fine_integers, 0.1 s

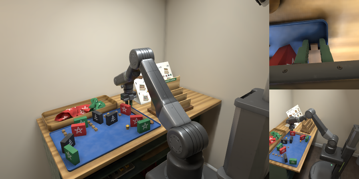R 690 -162 19, 0 0 -100, -1 -100 0, 22. Base. Camera -268 495 618, 75 -56 -36, -60 -80 -2
69025,-16240,1910,-31401,137,39,2200,0,0,0

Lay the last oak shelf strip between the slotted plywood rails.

69000,-16248,1957,-31405,136,26,0,0,2,-2
